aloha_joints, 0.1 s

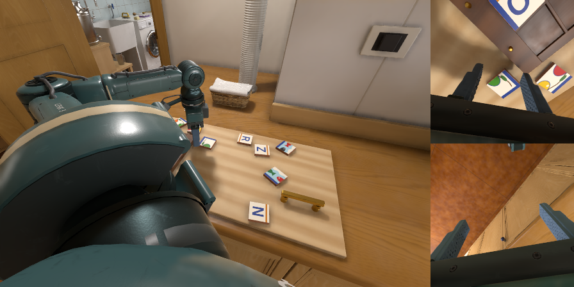R joints 136 69 -94 121 -54 114 -120, 291 -287 1223, 0 0 -100, 0 100 0, 110. L joints 104 110 -105 112 84 -90 -17, 263 535 969, -1 1 -100, 33 94 0, 59. Torso joints 434. Base. Head 60 41. Camera 72 73 1370, 38 65 -66, 86 -50 0
[1.809, 1.928, -1.840, 1.958, 1.470, -1.565, -0.295, 0.54, 2.371, 1.208, -1.635, 2.120, -0.937, 1.981, -2.102, 1.00, 0.434, 0.000, 0.000, 0.000, 1.044, 0.719]

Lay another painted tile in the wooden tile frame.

[1.791, 1.744, -1.862, 1.920, 1.505, -1.521, -0.048, 0.54, 2.371, 1.208, -1.636, 2.120, -0.937, 1.982, -2.103, 1.00, 0.434, 0.000, 0.000, 0.000, 1.041, 0.719]
